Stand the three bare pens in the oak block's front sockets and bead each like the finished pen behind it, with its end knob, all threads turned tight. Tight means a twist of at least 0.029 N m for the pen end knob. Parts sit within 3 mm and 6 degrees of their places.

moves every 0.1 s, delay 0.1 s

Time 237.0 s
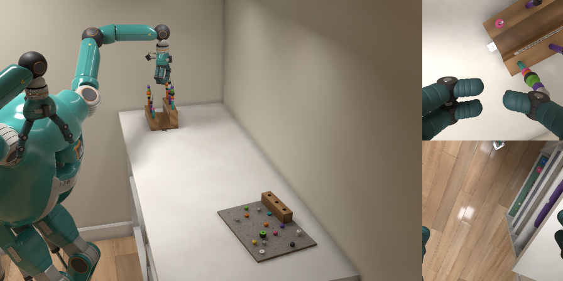C525 R381649556500600500572500569126t500425646i512574647m488574647e334628512 L446681780500600501532499595017t500518630i512484631m488483631e373623762

L527506451500497500500
L526506452499497500500
L525506454
L522505459499498499500
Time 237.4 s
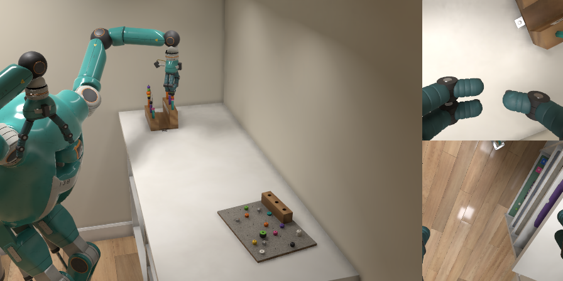C525 R381649556500600500572500569126t500425646i512574647m488574647e334628512 L457683759499600501528499596017t500518630i512484631m488483631e383624762

L516504469
L511503479500499500500
L506501490500499500500
L502500497
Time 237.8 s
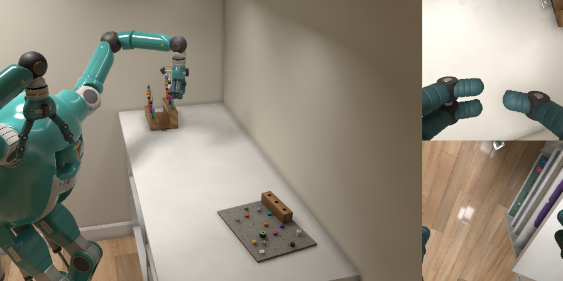C525 R381649556500600500572500569126t500425646i512574647m488574647e334628512 L465685745500600501526499596017t500518630i512484631m488483631e392628763

hold
hold
hold
B503497500
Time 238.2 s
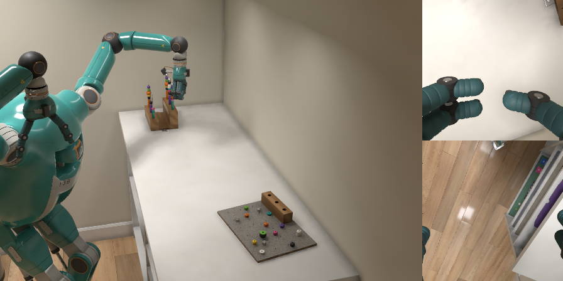C525 R381649556500600500572500569126t500425646i512574647m488574647e334628512 L465685744500600501526500597017t500518630i512484631m488483631e393628763

B507492500
B511487500
B515482500
B519477500
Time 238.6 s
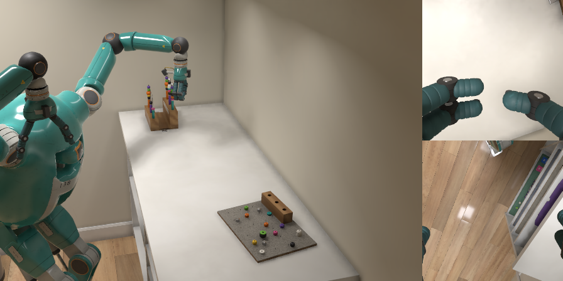C525 R383649553500600500572500569126t500425646i512574647m488574647e336628508 L467685741500600500526500597017t500518630i512484631m488483631e395628759

B523472500
B526469501
B528467501
B530465500
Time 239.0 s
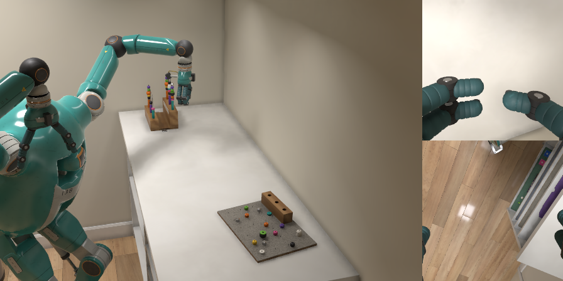C525 R388649539500600500572500570126t500425646i512574647m488574647e342628494 L472685727500600500526500597017t500518630i512484631m488483631e400628745

B531464500
B530464500
B530465500
B529467500
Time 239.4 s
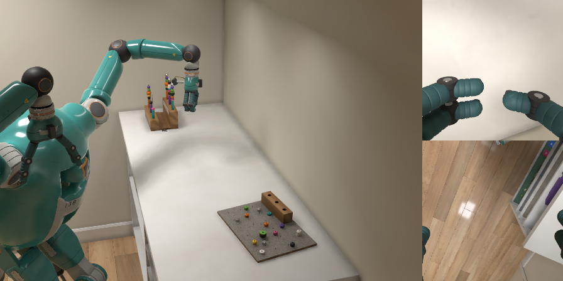C525 R397649520500600500572500570126t500425646i512574647m488574647e349628475 L480685708500600500526500597017t500518630i512484631m488483631e408628726

B527469501
B524472501
B521475500
B517480500
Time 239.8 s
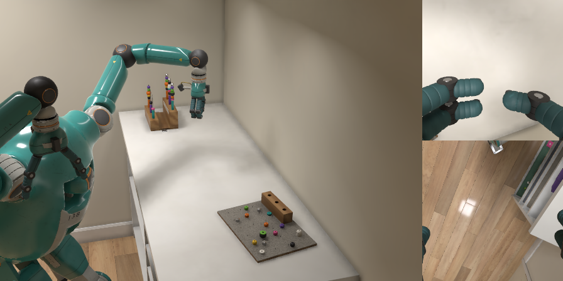C525 R404649503500600500572500570126t500425646i512574647m488574647e357628458 L487685691500600501525499597017t500518630i512484631m488483631e415628709

B513485500
B508490500
B504495500
hold
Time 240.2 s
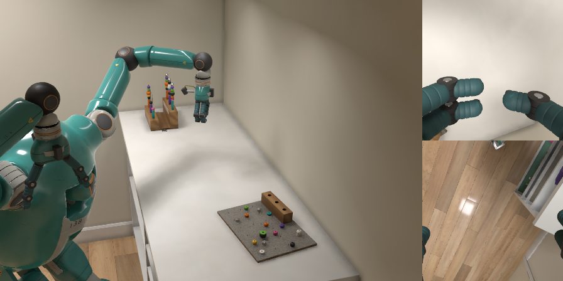C525 R407649494500600500572500570126t500425646i512574647m488574647e360628449 L491685682500600501525499597017t500518630i512484631m488483631e418628701

hold
hold
hold
hold
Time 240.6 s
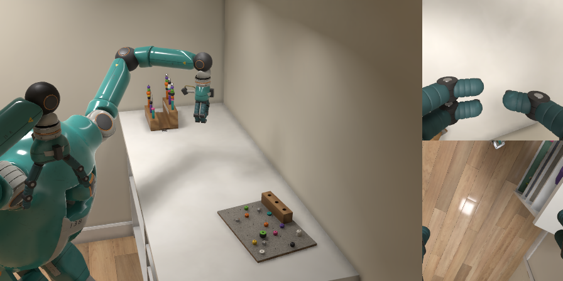C525 R407649494500600500572500570126t500425646i512574647m488574647e360628449 L491685682500600500525500597017t500518630i512484631m488483631e418628700

L506504491500499500500
L512509481500498500500
L519515471500497500500
L524517464500497500500
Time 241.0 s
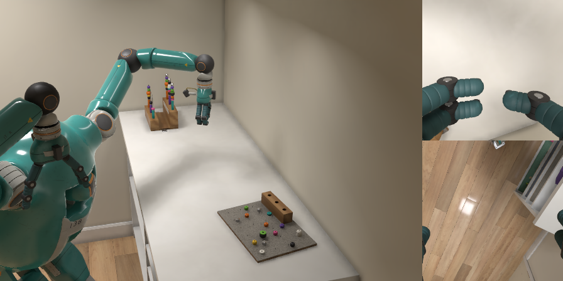C525 R407649494500600500572500570126t500425646i512574647m488574647e360628449 L493687678500600500524500597017t500518630i512484631m488483631e422630701

L526519460500496501500
L527521459500496501500
L528521458499496500500e549551482
L528521456500496500500e545536474
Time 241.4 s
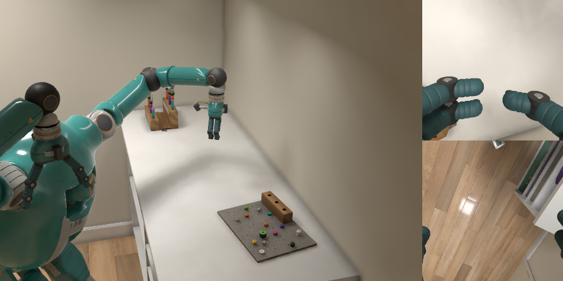C525 R407649494500600500572500570126t500425646i512574647m488574647e361628449 L505694661499600501519499598017t500518630i512484631m488483631e443651700

L527520455500496500500e540525469
L528520455500496500500e536519466
L528520456500496500500e531512465
L528519457500496499500e527510464
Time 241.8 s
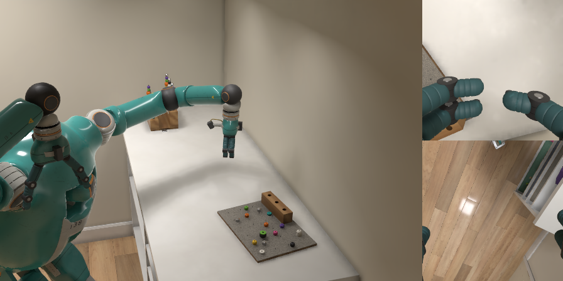C525 R407649494500600500572500570126t500425646i512574647m488574647e361628449 L517703642499600500513500599017t500518630i512484631m488483631e461664687

L527521457500496499500
L527522457500496500500
L528520457500496500500
L527521458500496499500
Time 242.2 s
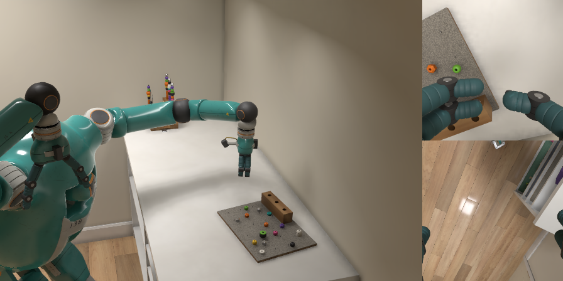C525 R407649494500600500572500570126t500425646i512574647m488574647e361628449 L530712623499600500507500600017t500518630i512484631m488483631e473670669

L522524464500497499500
L517528472499498499500
L511526484499498499500
L504520495
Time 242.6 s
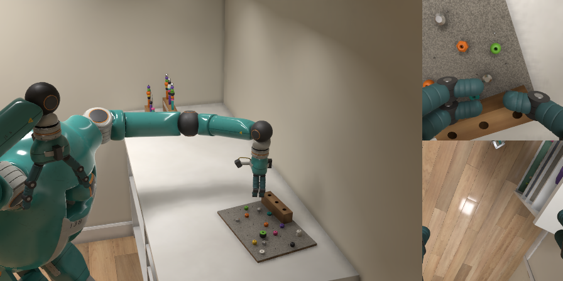C525 R407649494500600500572500570126t500425646i512574647m488574647e361628449 L540722607500600500502500600017t500518630i512484631m488483631e480674650

L501511500
hold
hold
hold
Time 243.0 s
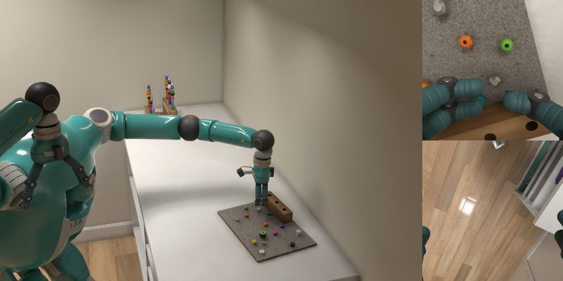C525 R407649494500600500572500570126t500425646i512574647m488574647e361628449 L541728606500600500501500600017t500518630i512484631m488483631e480676648

hold
hold
L499500501
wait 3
L501504502
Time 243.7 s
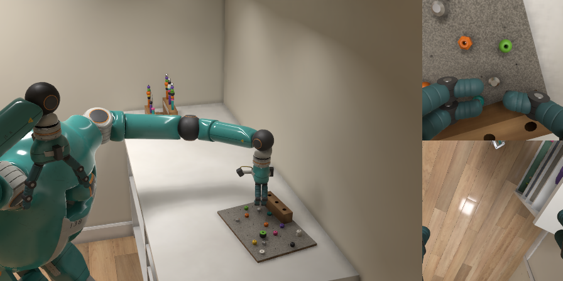C525 R407649494500600500572500570126t500425646i512574647m488574647e361628449 L541728606500600500501500600017t500518630i512484631m488483631e480677649

L502507504
L502511503
L501513501
L500516500
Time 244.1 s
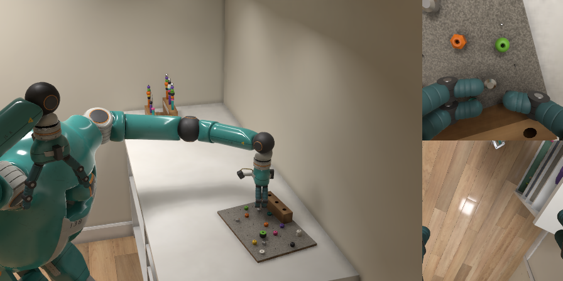C525 R407649494500600500572500570126t500425646i512574647m488574647e361628449 L541731607500600500501500600017t500518630i512484631m488483631e480678649

L500518500
L500516500
L501512500
L501506500
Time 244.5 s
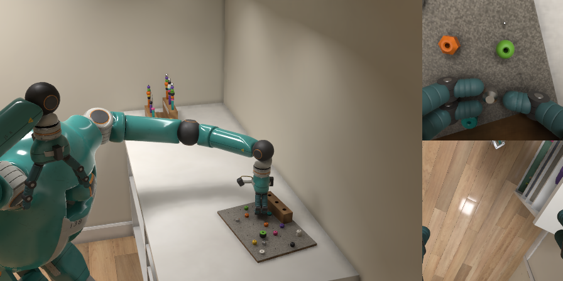C525 R407649494500600500572500570126t500425646i512574647m488574647e361628449 L541738607500600500501500600017t500518630i512484631m488483631e479681649

L500502500
Lt500496500i500504500m500504500
Lt500495500i500505500m500505500
Li500505500m500505500
Lt500496500i500505500m500505500
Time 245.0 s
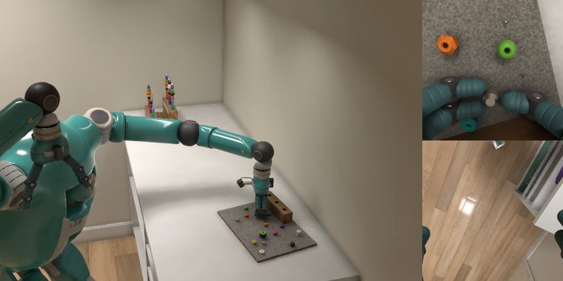C525 R407649494500600500572500570126t500425646i512574647m488574647e361628449 L542739607500600500501500600012t500515629i512487631m488485631e479682648

Lt500497500i500505500m500505500
Lt500499500i500505500m500505500
Lt500502500i500500499m500505500
Lt500500499i500501499m500500499
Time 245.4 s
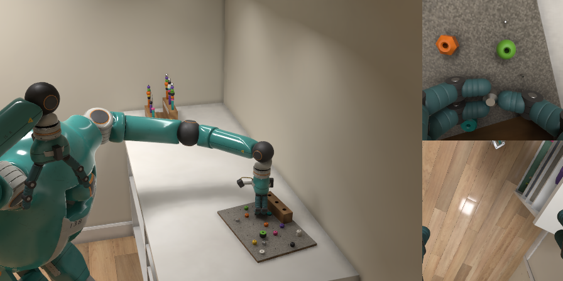C525 R407649494500600500572500570126t500425646i512574647m488574647e361628449 L542739607500600500501500600005t500513630i512491631m488490631e479682648

Lt500497498i500502499m500501499
Lt500496498i500503499
hold
Lm500502499
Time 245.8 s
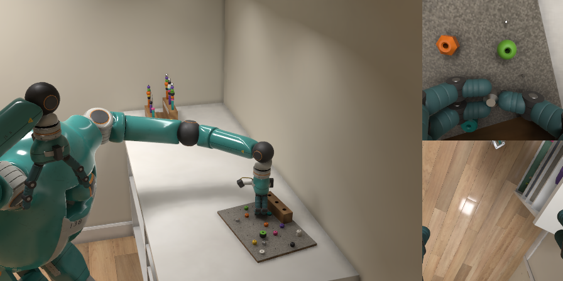C525 R407649494500600500572500570126t500425646i512574647m488574647e361628449 L542739607500600500501500600005t500513629i512491630m488491630e479682648

hold
hold
L500491501
L500480501
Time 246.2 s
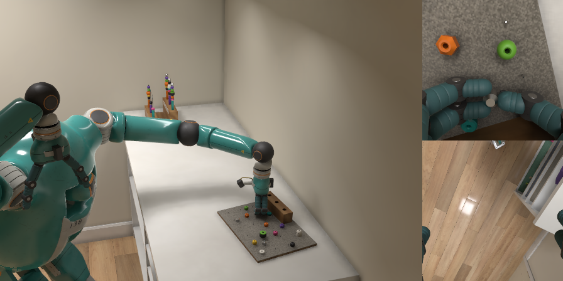C525 R407649494500600500572500570126t500425646i512574647m488574647e361628449 L542739607500600500501500600004t500512629i512491630m488491630e479682648

L500466500
L498458502500499500500
L491459514500495500500
L483467529500491500500
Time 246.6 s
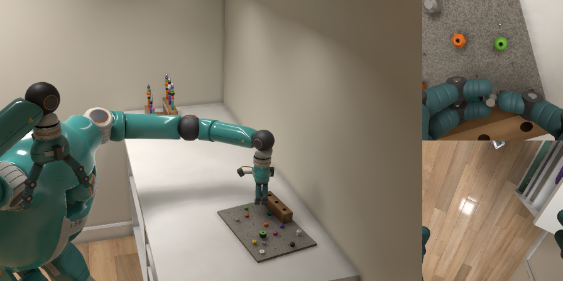C525 R407649494500600500572500570126t500425646i512574647m488574647e361628449 L541726608500600500500500600004t500512629i512491631m488491630e480676650

L477478540500488500500
L474487545500486501500
L474490546500485501500
L474491546500485500500
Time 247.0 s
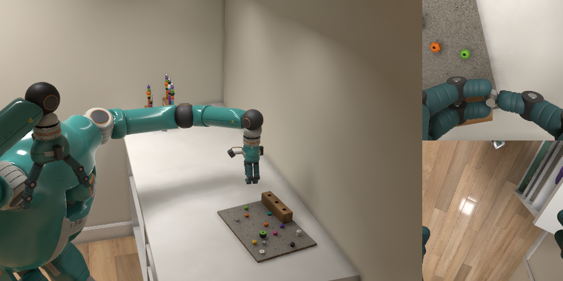C525 R407649494500600500572500570126t500425646i512574647m488574647e360628449 L532716623501600500483500599004t500512629i512491631m488491630e473671668

L473491547500486500500
L473490547500486500500
L473490547500485500500
L474491546500485500500
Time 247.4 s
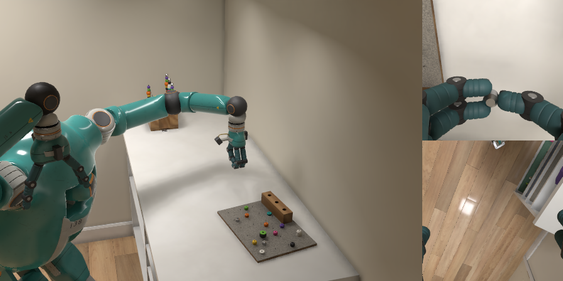C525 R407649494500600500572500570126t500425646i512574647m488574647e360628449 L520712644501600500462501592004t500512629i512491631m488491630e460665688

L474490546500486501500
L474490546500486501500
L473490546500485500500
L473491546500486500500
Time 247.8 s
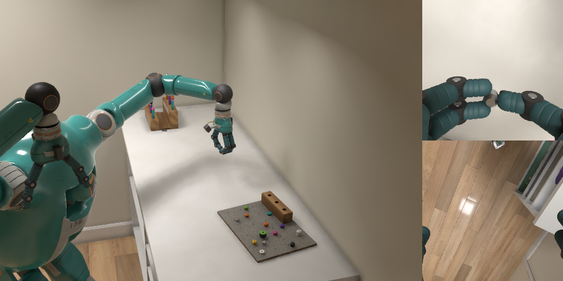C525 R407649494500600500572500570126t500425646i512574647m488574647e360628449 L508708664501600500442500582004t500512629i512491631m488491630e442651700

L475491543500487500500
L479492538500488500500e468469498
L484494529500491500500e478482499
L489496519500494500500
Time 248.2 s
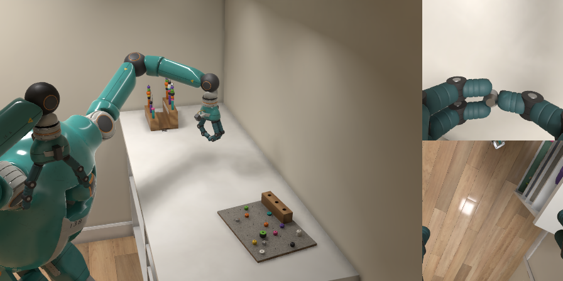C525 R407649494500600500572500570126t500425646i512574647m488574647e360628449 L496704683501600500426501568004t500512629i512491631m488491630e425632701

L494498510
hold
hold
hold
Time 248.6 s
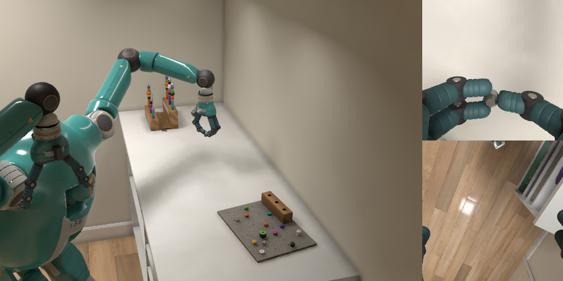C525 R407649494500600500572500570126t500425646i512574647m488574647e360628449 L493703688501600500423501564004t500512629i512491631m488491630e421629700

hold
B499501500
B497503500
B494507500
B490513500
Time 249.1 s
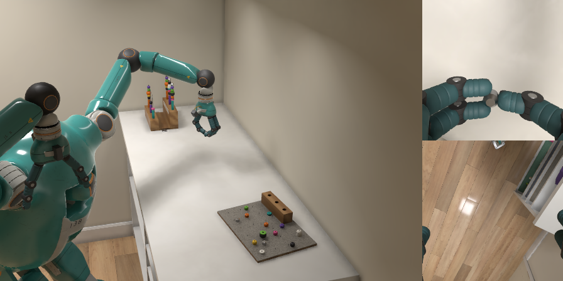C525 R407649494500600500572500570126t500425646i512574647m488574647e360628450 L493703688501600500423501564004t500512629i512491631m488491630e420629701

B485518500
B481523501
B478527501
L500500501 B475531501
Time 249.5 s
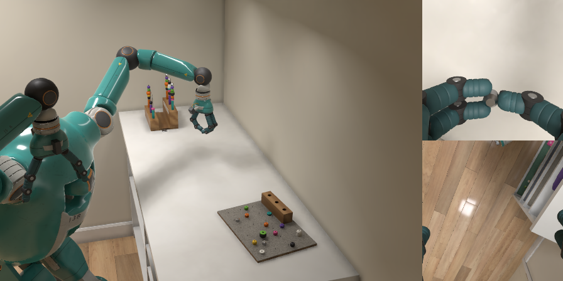C525 R404649503500600500572500570126t500425646i512574647m488574647e357628458 L490703697501600500423501564004t500512629i512491631m488491630e417629710

B473533500
Lt500498500i500503498 B471535500
B470535501
B470536501
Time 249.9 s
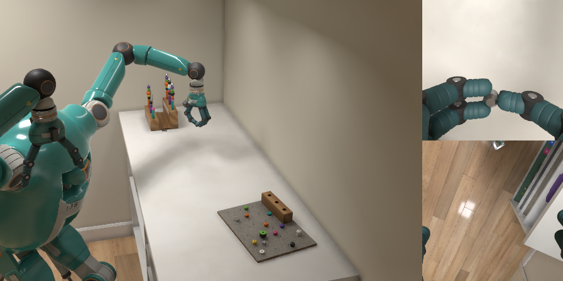C525 R397649521500600500572500570126t500425646i512574647m488574647e350628476 L483703715501600500423501564004t500513629i512491631m488491630e410629727

B471535501
B472534501
B474532501
B476529500
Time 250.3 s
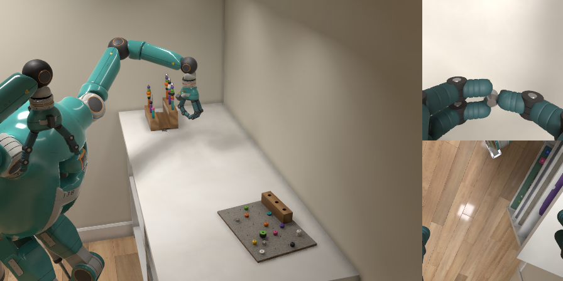C525 R390649540500600500571500570126t500425646i512574647m488574647e343628494 L475703734501600500423501563004t500513630i512492630m488491630e402629746

B479525500
B483521500
B487516500
B491511500
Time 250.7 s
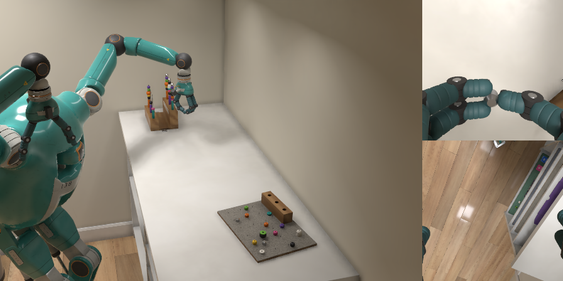C525 R384649554500600500571500570126t500425646i512574647m488574647e338628508 L469703748501600500423501563004t500513630i512492630m488491630e396629760

B495506501
hold
hold
hold
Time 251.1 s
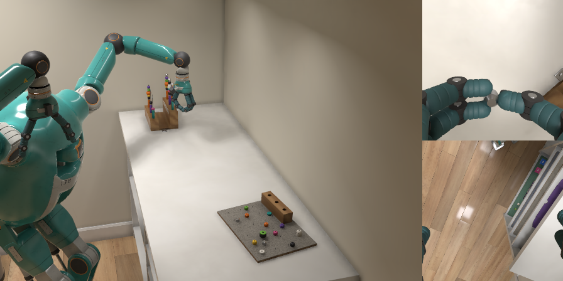C525 R383649557500600500571500570126t500425646i512574647m488574647e336628512 L467703752501600500422501563004t500513630i512492630m488491630e395629764

Lt500497498i500502499m500502499
hold
hold
hold
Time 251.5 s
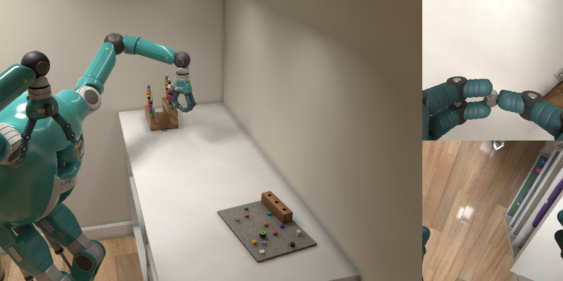C525 R383649557500600500571500570126t500425646i512574647m488574647e336628512 L467703752501600500422501563004t500513629i512492630m488491630e395629764

L500489500500498500500
L499476500500495500500
L498462502500492500500
L495455507499489500500
